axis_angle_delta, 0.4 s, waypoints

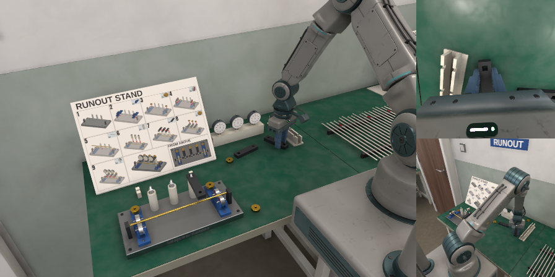R 546 -2 14, 1 0 -100, -37 93 -1, 23. Base. Camera -246 560 668, 79 -28 -55, -37 -93 -6

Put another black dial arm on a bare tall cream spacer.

position: -0.9 3.0 3.6; rotation: 0.00 0.00 1.00 9.4; gripper: 0.0
